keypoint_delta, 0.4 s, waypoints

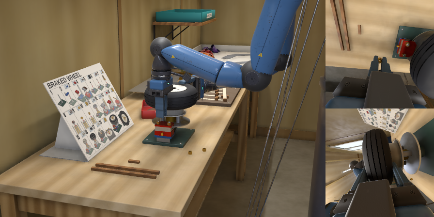R 79 387 1594, -61 1 -79, 0 100 0, 68. L -7 405 1352, -1 100 0, 38 0 93, 12. Camera 556, 0 28 96, 100 1 0

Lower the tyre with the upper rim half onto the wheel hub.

R500501500502503501500483498 L469425535468496506491499525
